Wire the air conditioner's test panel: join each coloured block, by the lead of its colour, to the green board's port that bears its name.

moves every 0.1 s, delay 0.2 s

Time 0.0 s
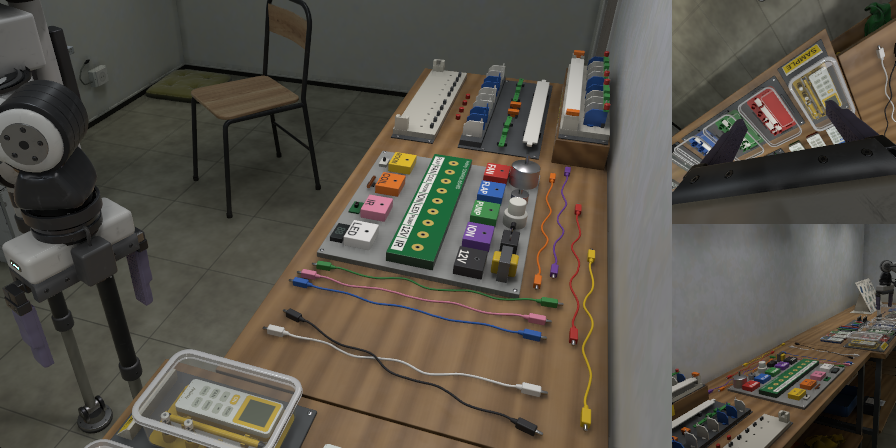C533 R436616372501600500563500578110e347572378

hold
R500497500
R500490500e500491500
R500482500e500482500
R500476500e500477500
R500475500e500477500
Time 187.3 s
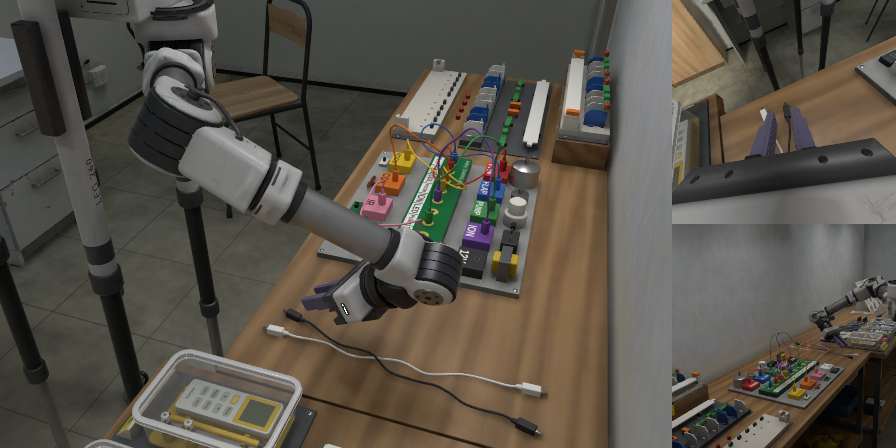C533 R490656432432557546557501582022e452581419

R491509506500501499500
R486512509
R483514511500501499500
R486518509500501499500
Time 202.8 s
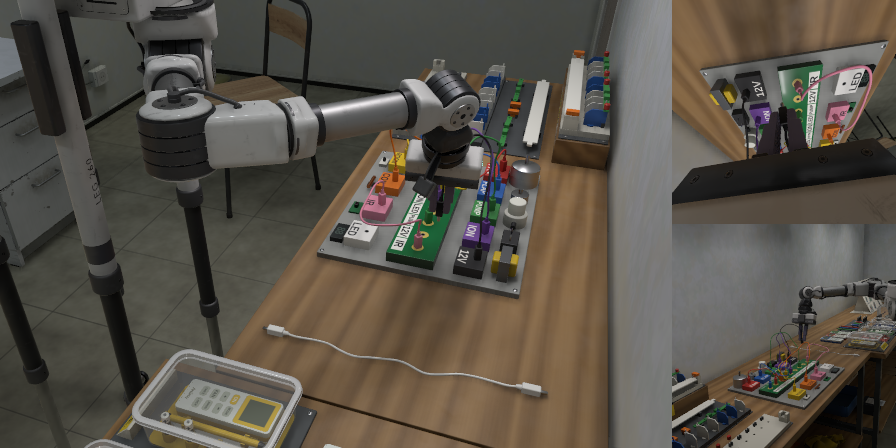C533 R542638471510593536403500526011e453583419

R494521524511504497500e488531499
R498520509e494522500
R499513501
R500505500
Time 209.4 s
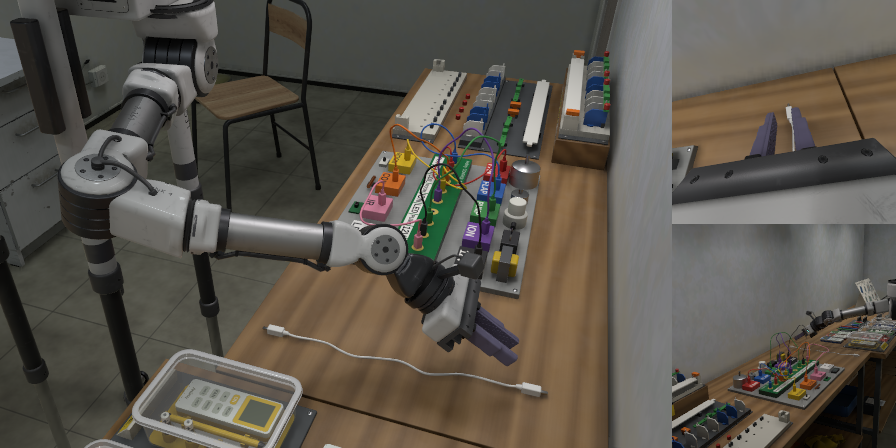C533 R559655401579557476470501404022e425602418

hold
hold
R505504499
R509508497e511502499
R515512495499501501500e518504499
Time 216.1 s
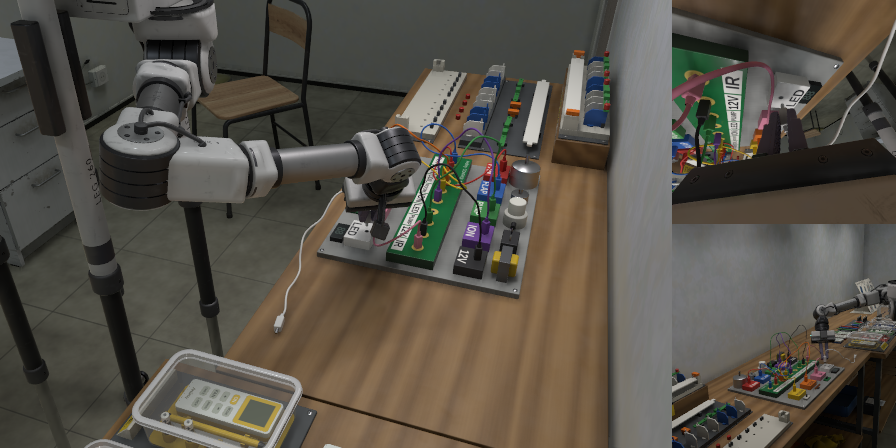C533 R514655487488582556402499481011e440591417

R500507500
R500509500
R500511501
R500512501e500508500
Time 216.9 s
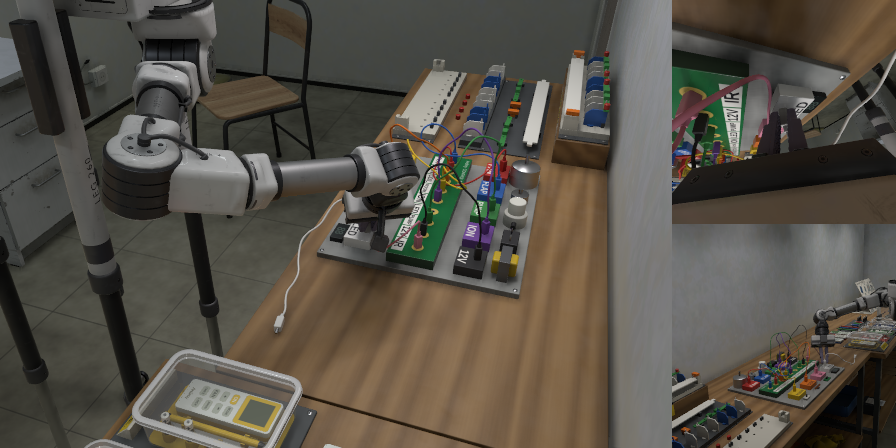C533 R514660487489582557402500481011e440595417

R500500500
R500499500
hold
hold
R500499500500500500511
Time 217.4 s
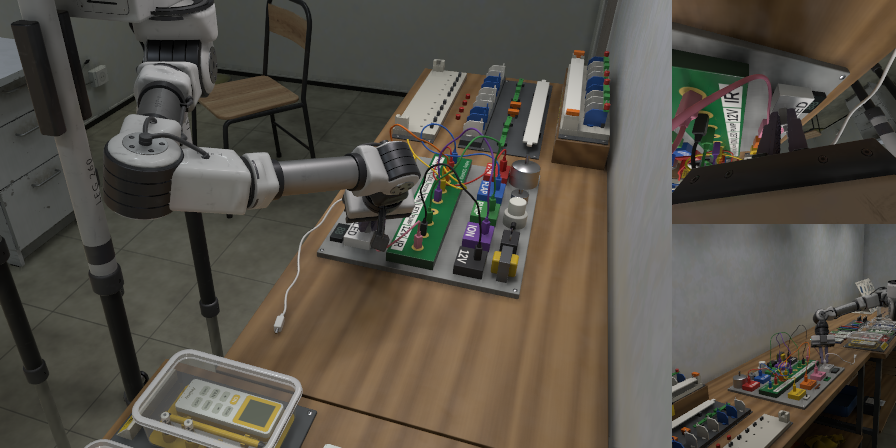C533 R514660487488582556402499481011e440594417

hold
hold
hold
R501493497
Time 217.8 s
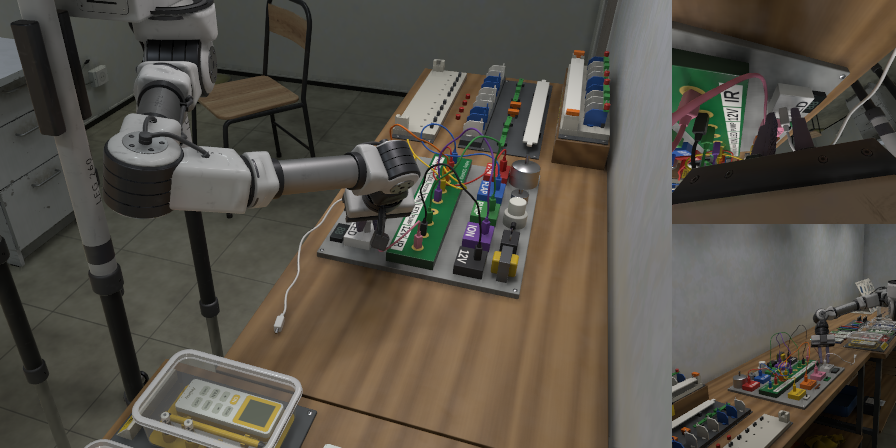C533 R514659487488582556402499481022e440594417

R502482493
R501468488499501500500
R500456482496501500500
R496458478490503498500e485464502
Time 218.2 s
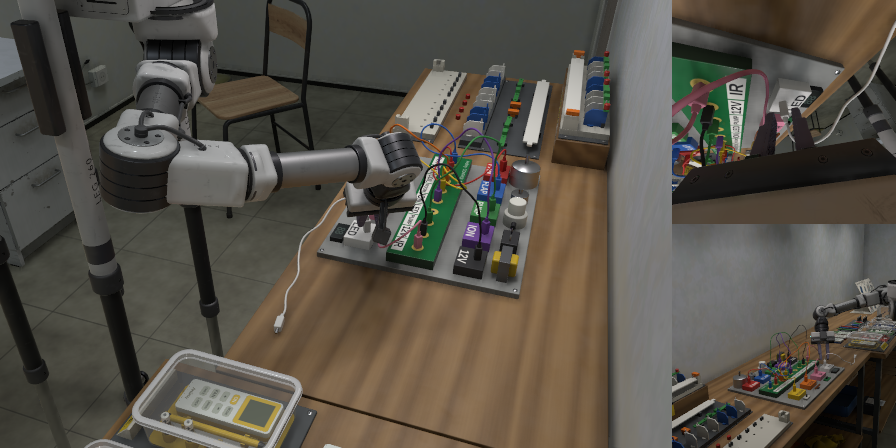C533 R514654485488582556402499481022e440592417

R490472476483506497500e478460504
R486486474477509497540
R484495473475510497540
R483499473474509498540e485466510
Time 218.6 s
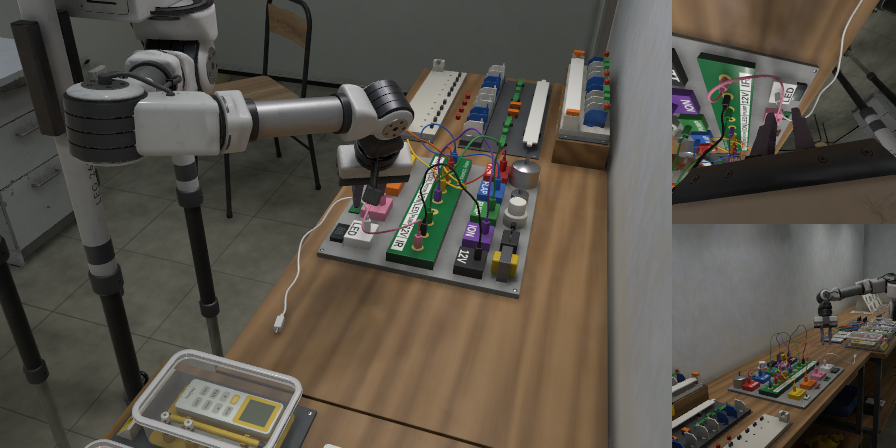C533 R511639475494592540401499488022e433577418

R482500473473509499540e490480507
R483500473473509500537e495493502
R483500473473510501500e502502499
R483500473473510502500e509503498
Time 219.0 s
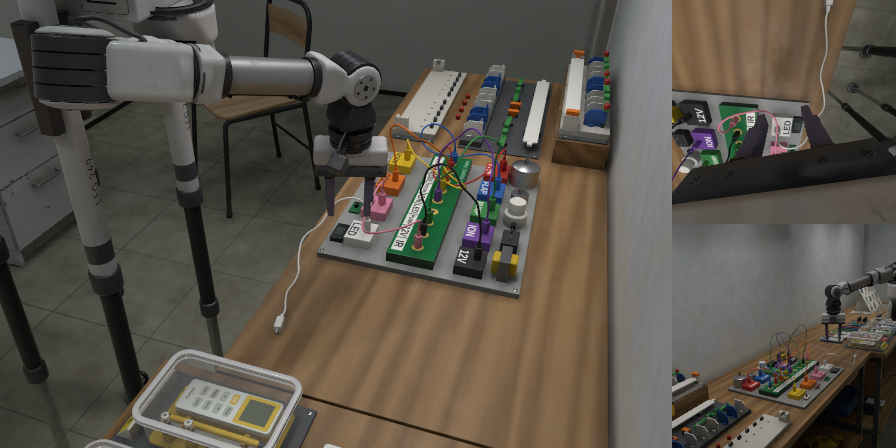C533 R505638465500600507400500501047e426562422

R483500473473509503500e515499499
R482500473473509504500
R482500473473510505500
R482501474474510506500
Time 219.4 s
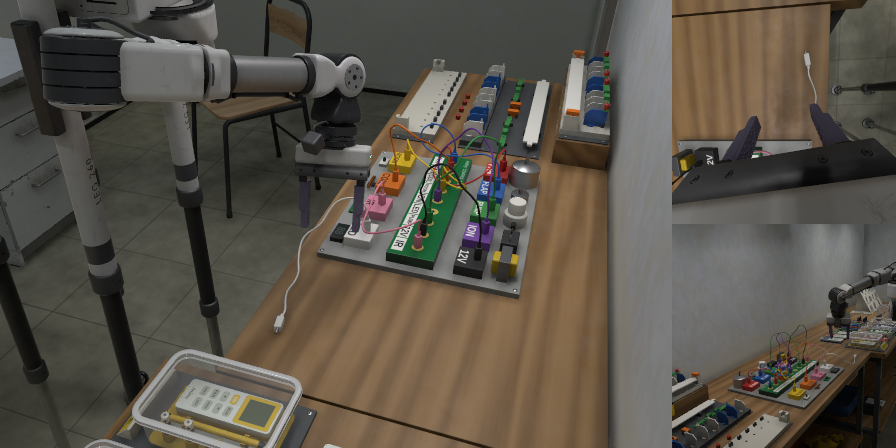C533 R497638454495595468401500516070e429562421

R482504474475510507500
R485516478479508507500
R490535486485505505500
R495543493492503503500
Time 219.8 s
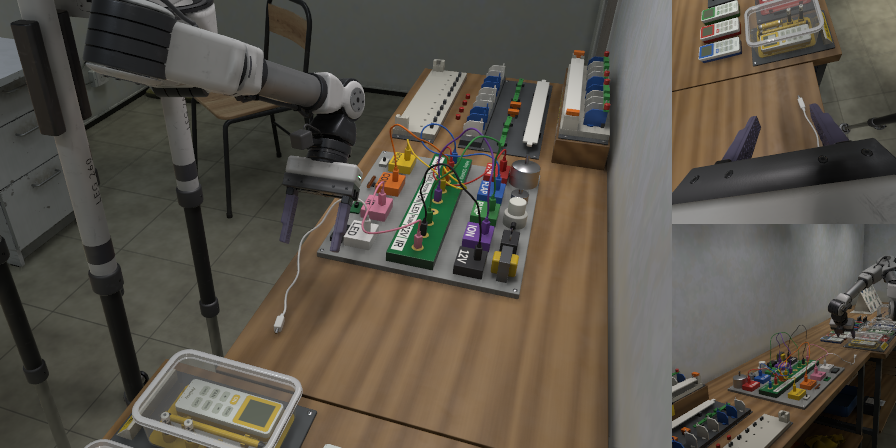C533 R488640441479572434405501532070e442555424

R498535498
R499521500
hold
R500502500
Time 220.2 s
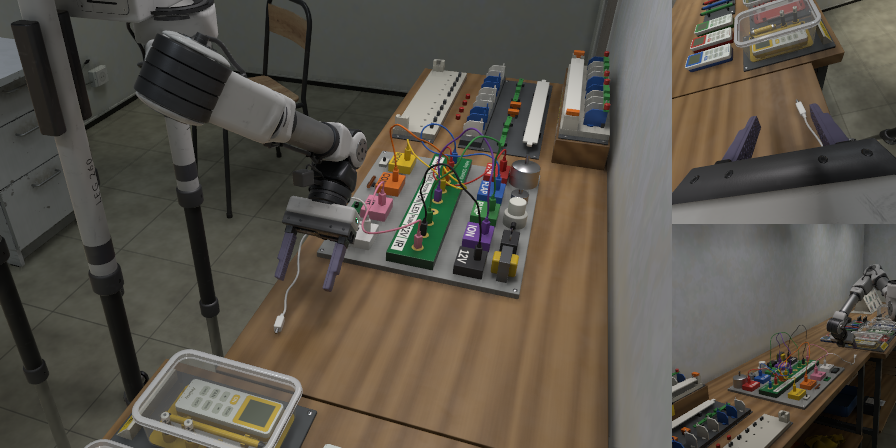C533 R486655438473564428406501535070e455566423

hold
hold
R500500500500500500460
R500500500500500500460
R500500500500500500460
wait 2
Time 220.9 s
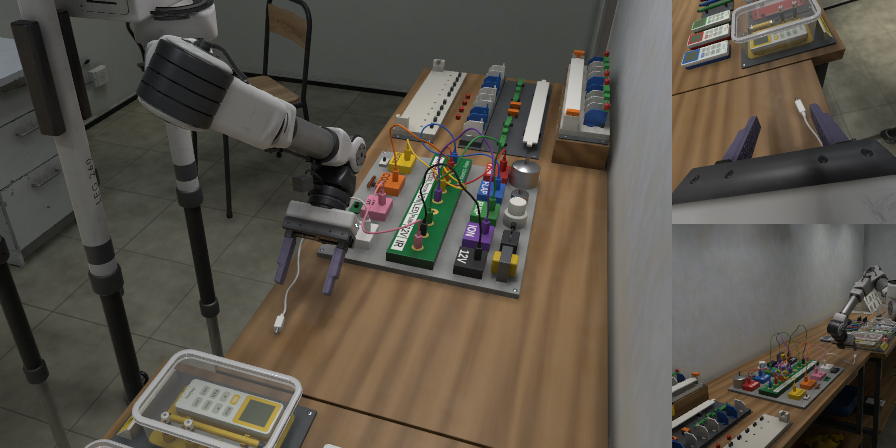C533 R486656438473564428406501535070e456568423

R500500501500500500467
hold
R500500500
R498502498
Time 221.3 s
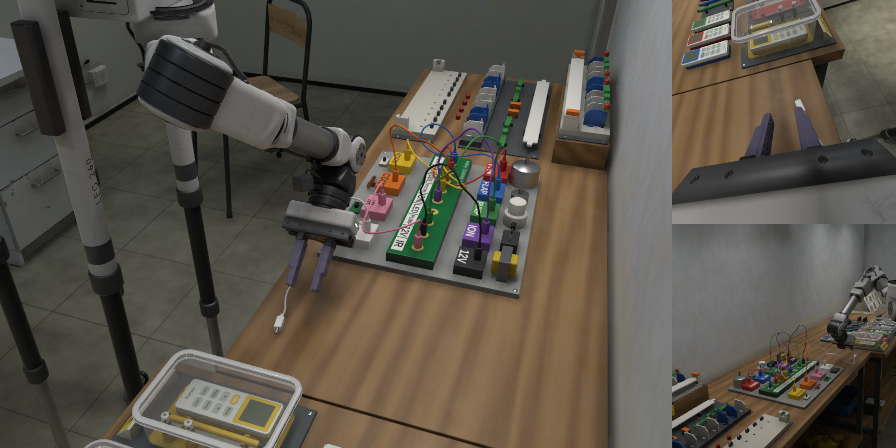C533 R486656438473564428406501535030e456568423

R493506496
R487510493500501500500
R482512489501501500500
R481516489
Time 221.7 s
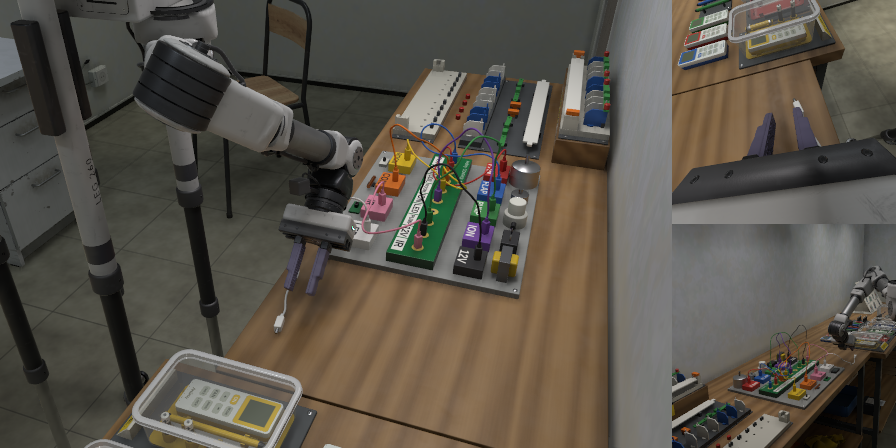C533 R484658437473564428406501535026e455568422

R485520491
R492521495
R497517498
R499511500
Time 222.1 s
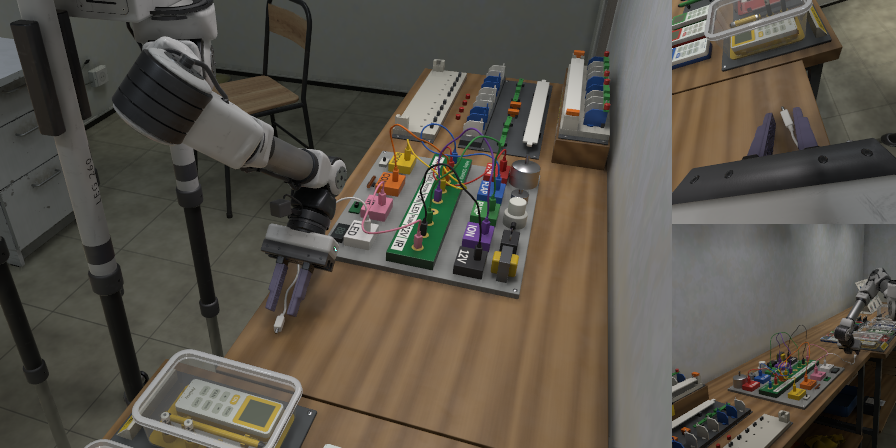C533 R477665433473564428407501536026e449571420

hold
hold
R500501500500501500474
hold
R500501500501500500500
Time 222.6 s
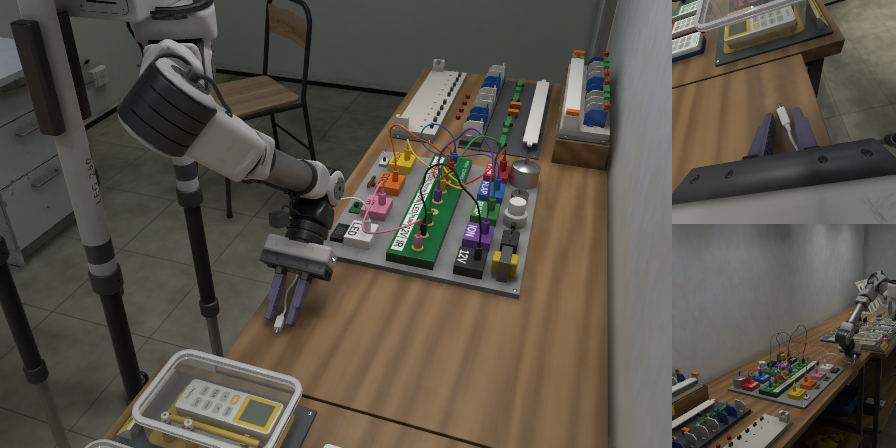C533 R477669433473564428407501536025e450574420

hold
hold
hold
hold
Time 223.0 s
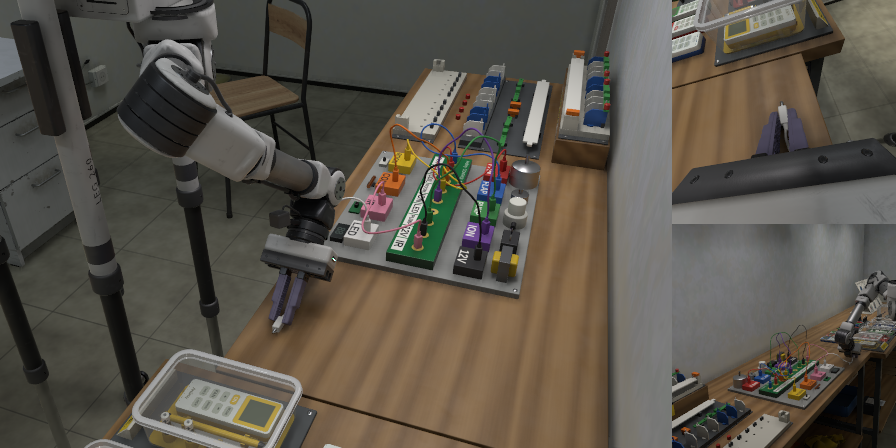C533 R477669433473564428407501536011e450574420

hold
R500488500
R500473500
R501458501
R503450504502501499500e477463508
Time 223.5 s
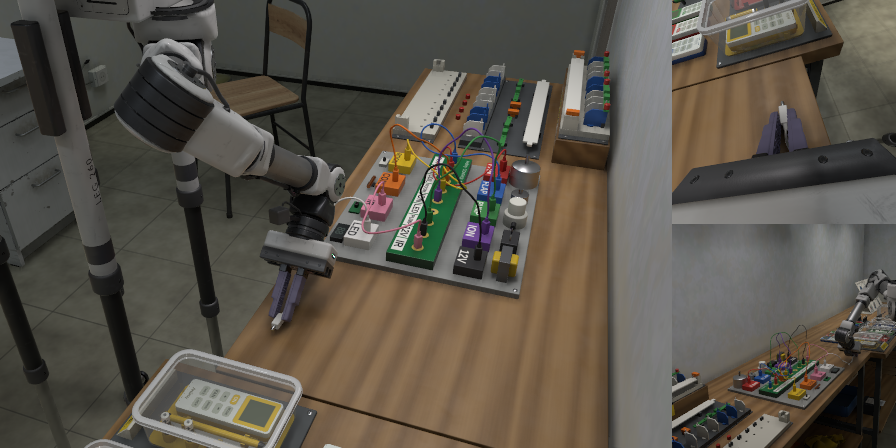C533 R477667433473564429407501536011e450573420

R509448509505501498500e469476505
R515451515509502497500e471484504
R521458521513502495500e480487505
R527466527516503494500
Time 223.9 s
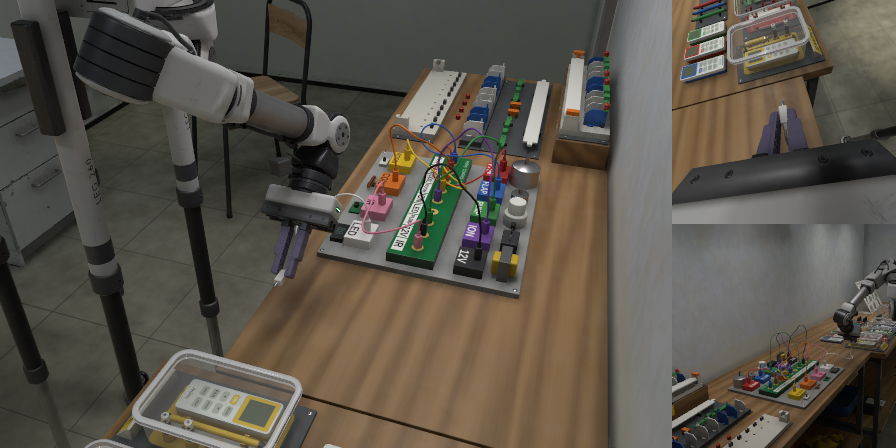C533 R480645436474569433407501537011e440559423

R531478533519503492500
R535489537521503491500
R537497539522504490500
R537500539523504490500e512517495
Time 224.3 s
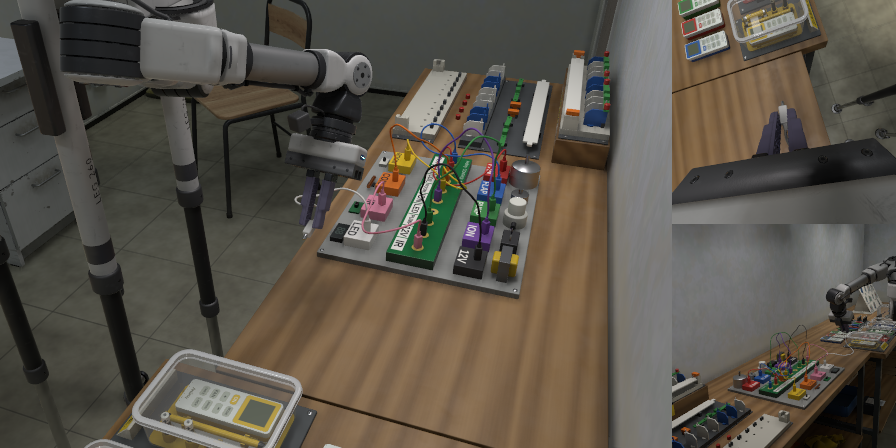C533 R490632446478583449409501540011e434556424

R537501539523504490500
R537501540523504489500
R538502541523504488500
R538501540522504488500
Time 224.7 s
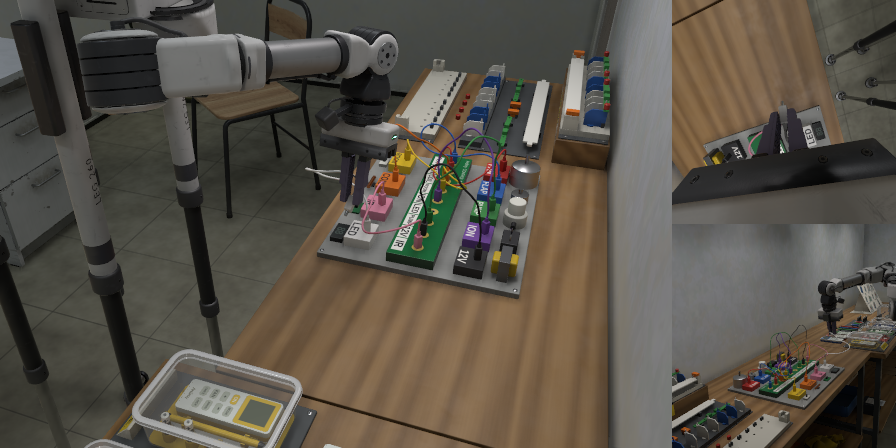C533 R507631465491598484411500546011e439563421

R538501540522504488500
R537501541522504488500
R537501541522504487500e512542497
R538500540522504487500
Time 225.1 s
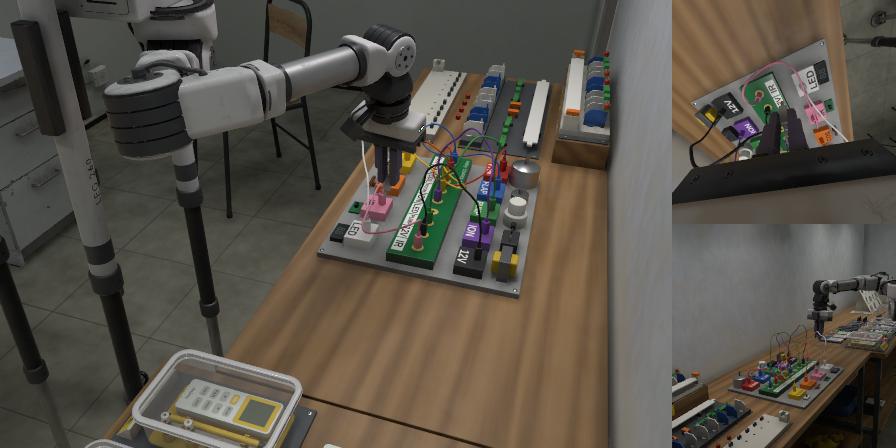C533 R523631482509598516414499551011e445576419

R537501540521504487500
R535505538520504487500
R527523529515503490500
R516540518510502493500
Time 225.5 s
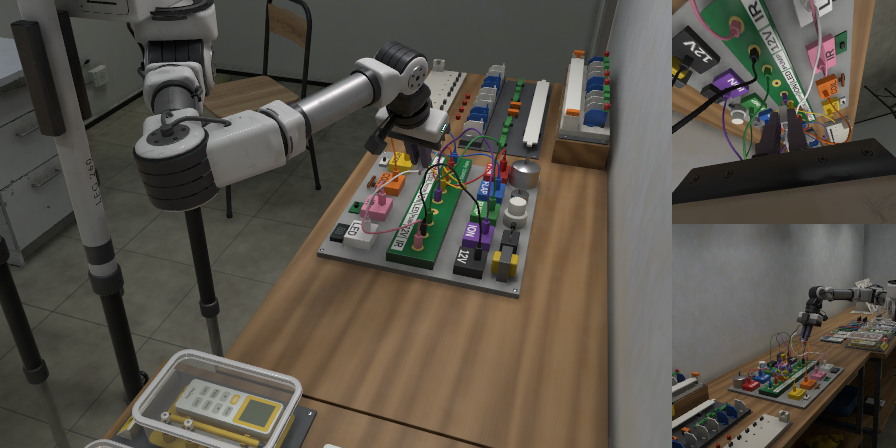C533 R539631498528585544416499555011e451592418

R507539509
R502528503
R500515500
hold
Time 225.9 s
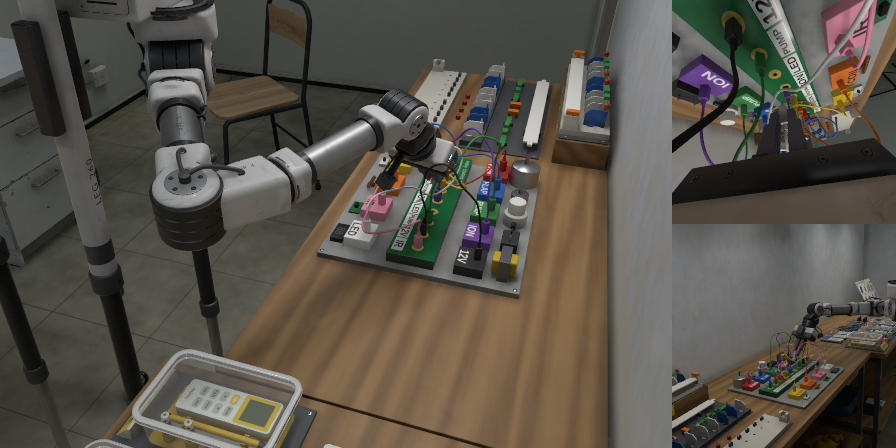C533 R546644505536577553418499557011e452608420

hold
hold
R500509499
R501518498
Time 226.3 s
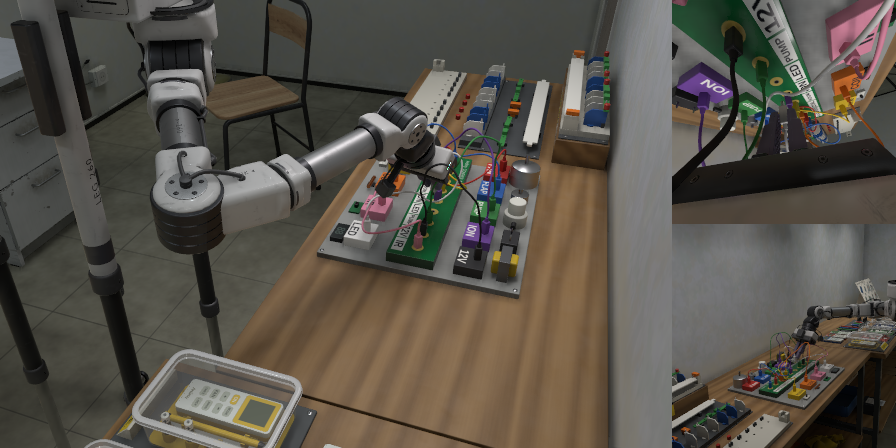C533 R546647505536577553418499557011e452609420

R502519498e496514502
R501515499
R500510500
R500506500
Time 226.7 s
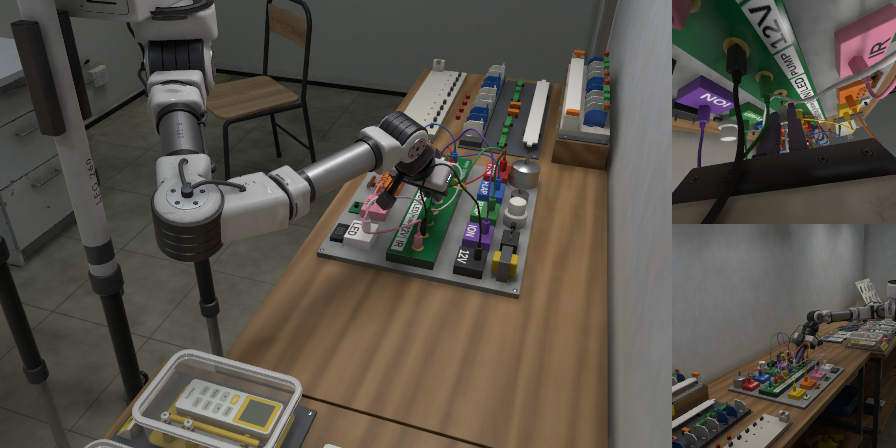C533 R546654504536577553418499557011e451613421

R500506500
R499506500
R499508500
R500510500
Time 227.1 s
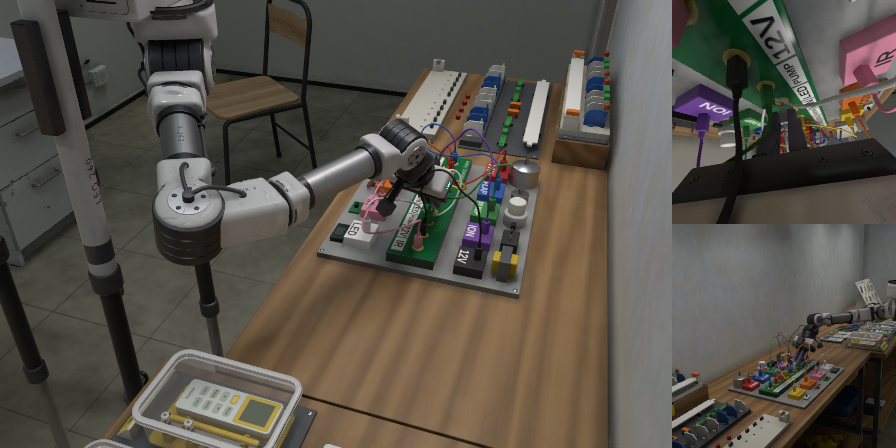C533 R546657504536577553418499557011e451615422

R500512501
R500515501
R500514501
hold
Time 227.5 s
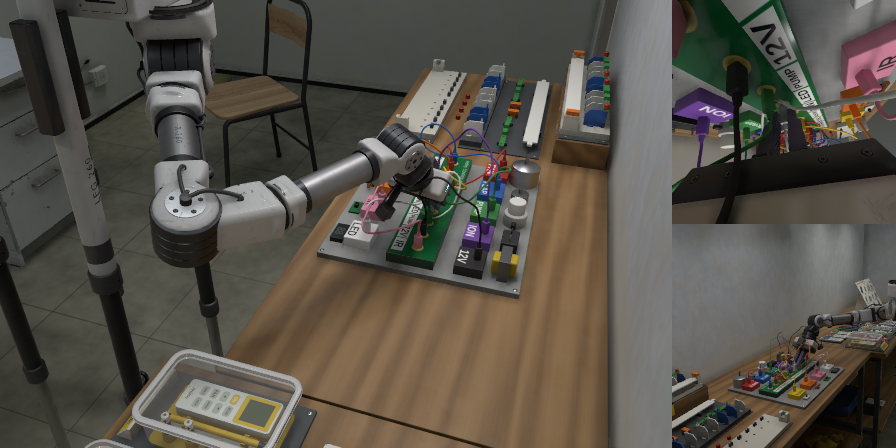C533 R546658504537576553418500557011e450616422

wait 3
R500505500
R499500500
R499499500
hold
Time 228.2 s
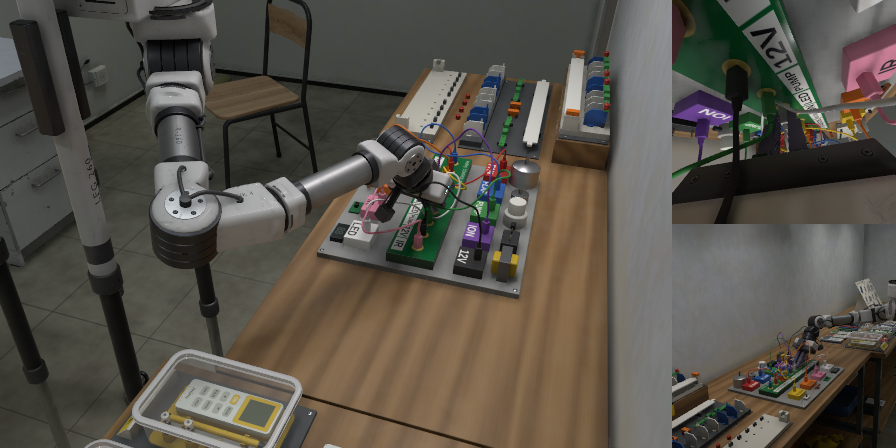C533 R546659504537576553418500557011e450617422

hold
hold
R499499500501499500511
hold
hold
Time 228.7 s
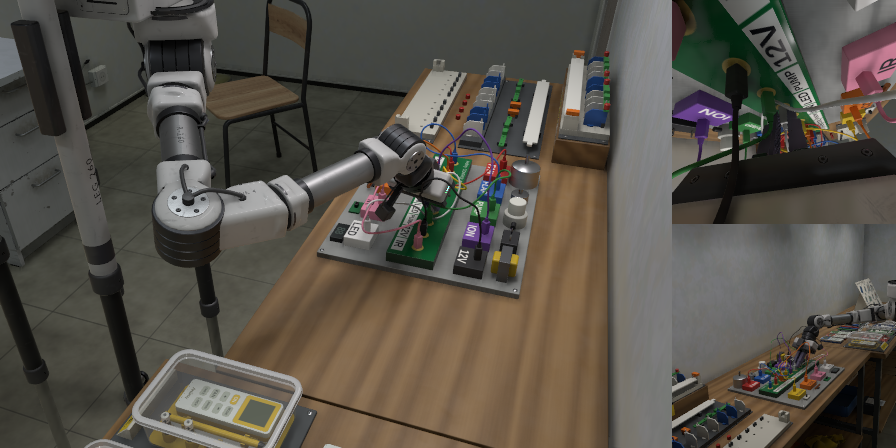C533 R546659504536577553418500557011e450616422

hold
hold
hold
R497496495
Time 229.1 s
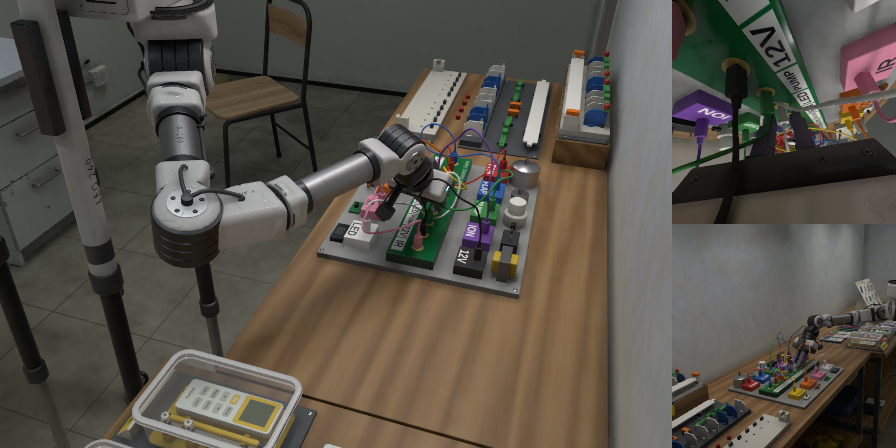C533 R546658504536577553417500556022e450616422

R492488487
R488476480
R486464477
R488455481
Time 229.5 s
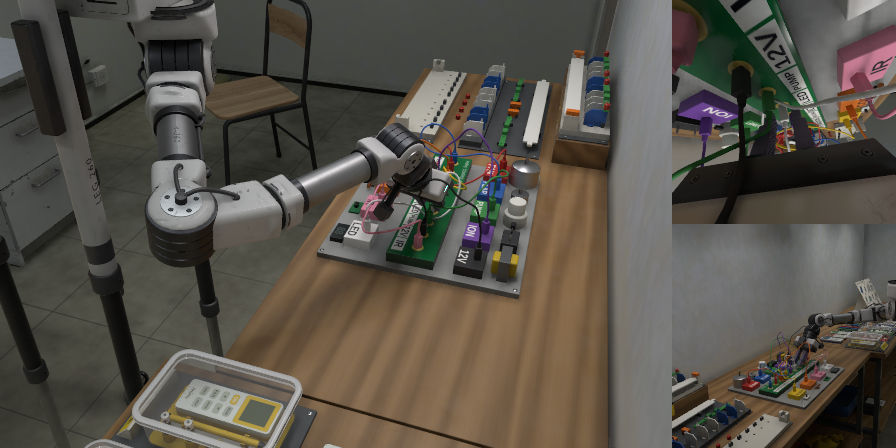C533 R544656501536576554417499556022e447615421

R493450491
R499447498
R501446500500500500500e509474498
R501448499499501500500e509475499
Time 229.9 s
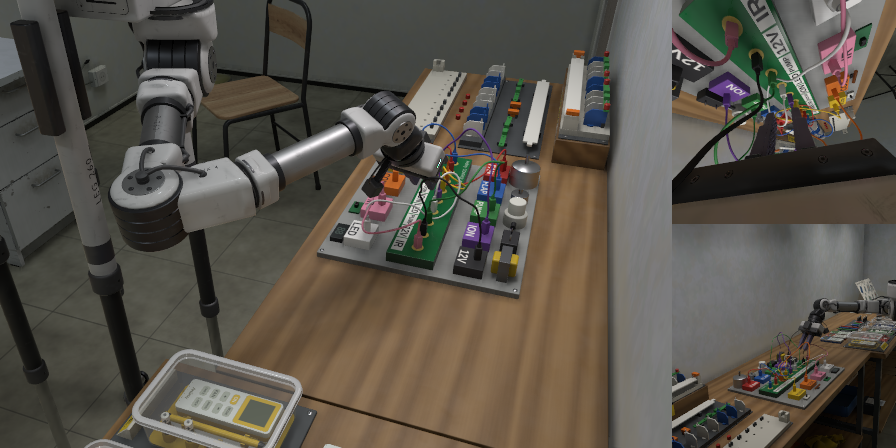C533 R539641494536576553418499557022e441605418

R500450499498500501500
R497462497493500504500
R492483493485500510500
R489498490479500514500
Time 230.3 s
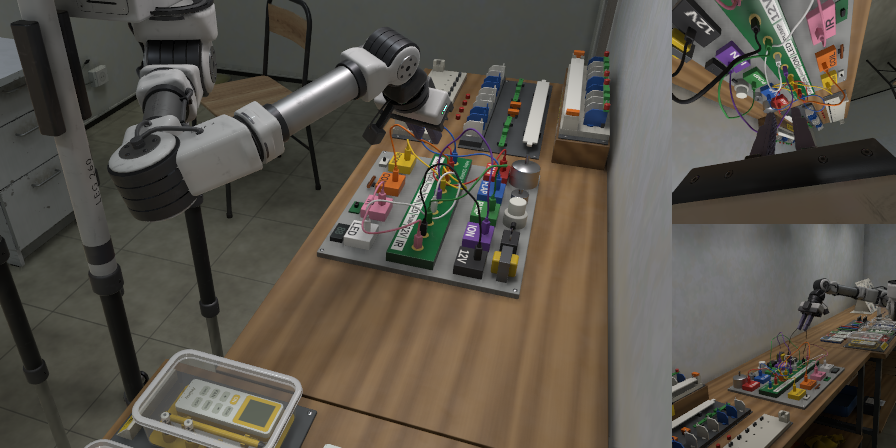C533 R539615494536578552418500557022e444593417

R488502489477500515500
R489501489480500513500
R492499492485500510500
R495500496491500506500
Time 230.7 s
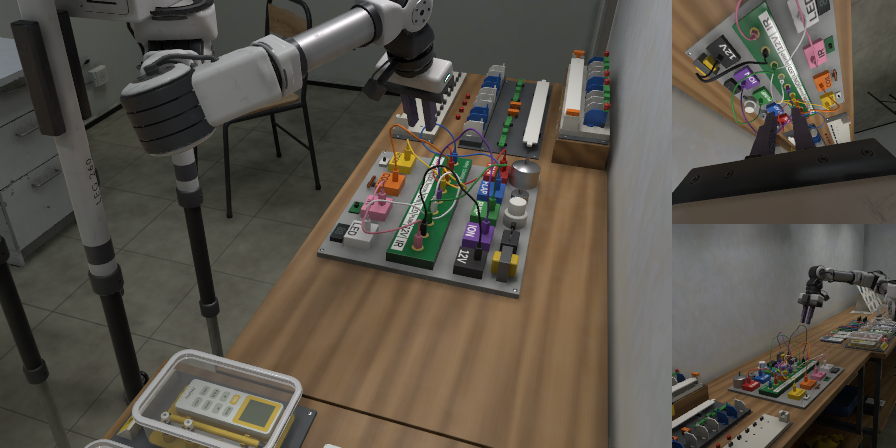C533 R535611490520594528418500557022e452572421

hold
hold
hold
hold
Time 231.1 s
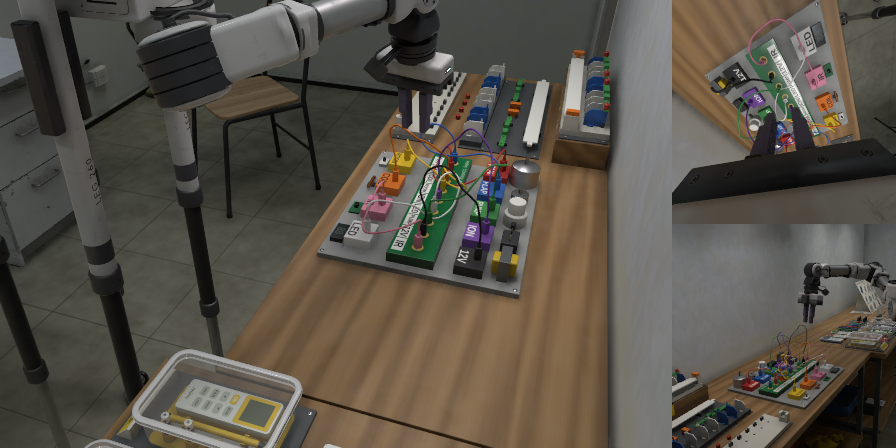C533 R532611489511598514418501557022e456563424

hold
hold
hold
hold
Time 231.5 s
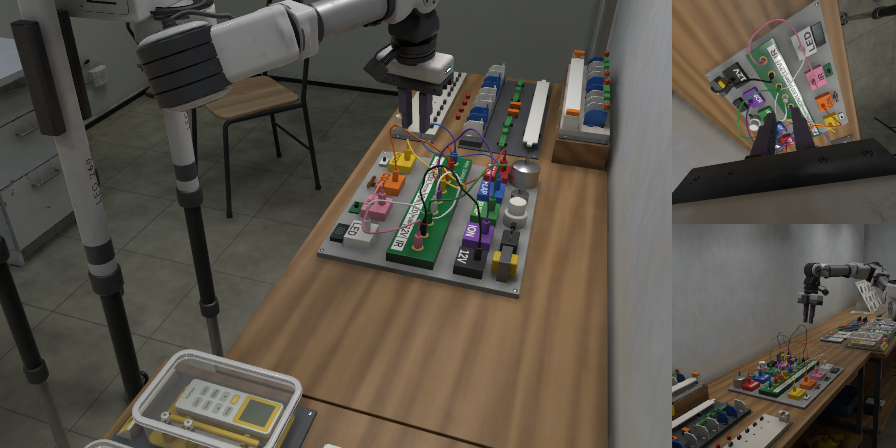C533 R533611489511598514418501557022e456563424

hold
hold
hold
hold
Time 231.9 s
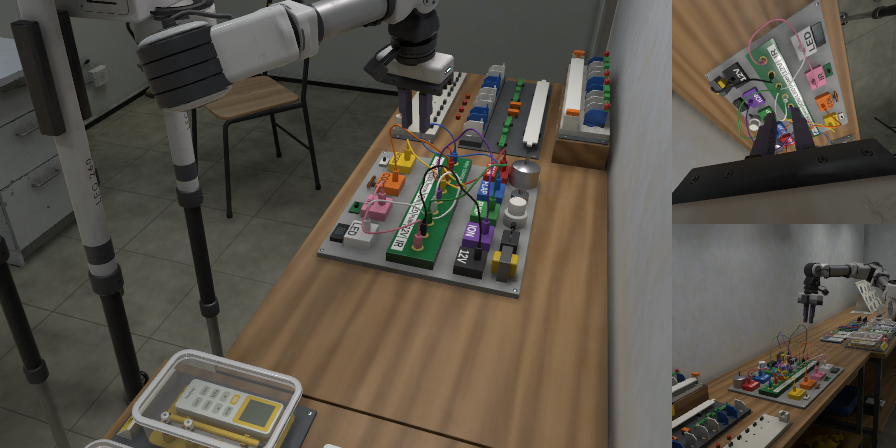C533 R533611489511598514418501557022e456563424

done
